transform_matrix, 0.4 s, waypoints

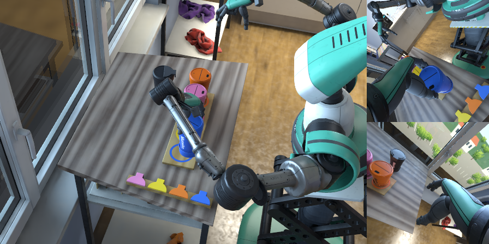R 430 -431 263, 0 0 -100, 100 0 0, 92, tips 15 -6 124, 24 100 126, 6 100 125, -10 40 66, -21 39 59. L 477 108 243, -2 0 -100, 46 89 -1, 75, tips 15 -3 126, 24 -93 126, 6 -92 125, -10 -43 56, -22 -42 51. Base. Camera 312 1131 1333, 12 -68 -72, -97 -23 5
right matrix: -0.002 1.000 -0.001 0.430 1.000 0.002 0.001 -0.431 0.001 -0.001 -1.000 0.263; gripper: 0.092; thumb: 0.015 -0.006 0.124; index: 0.024 0.100 0.126; middle: 0.006 0.100 0.125; ring: -0.010 0.040 0.066; little: -0.021 0.039 0.059
left matrix: -0.889 0.457 -0.023 0.477 0.457 0.889 0.000 0.108 0.020 -0.010 -1.000 0.243; gripper: 0.075; thumb: 0.015 -0.003 0.126; index: 0.024 -0.093 0.126; middle: 0.006 -0.092 0.125; ring: -0.010 -0.043 0.056; little: -0.022 -0.042 0.051
base: 0.000 0.000 0.000

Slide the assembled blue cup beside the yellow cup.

right matrix: -0.001 1.000 -0.002 0.430 1.000 0.001 0.001 -0.431 0.001 -0.002 -1.000 0.263; thumb: 0.015 -0.007 0.124; ring: -0.010 0.040 0.065
left matrix: -0.999 0.039 -0.016 0.471 0.039 0.999 -0.008 0.106 0.016 -0.008 -1.000 0.217; gripper: 0.059; thumb: 0.019 -0.060 0.115; index: 0.021 -0.062 0.124; middle: 0.006 -0.062 0.119; ring: -0.011 -0.043 0.056; little: -0.021 -0.041 0.051
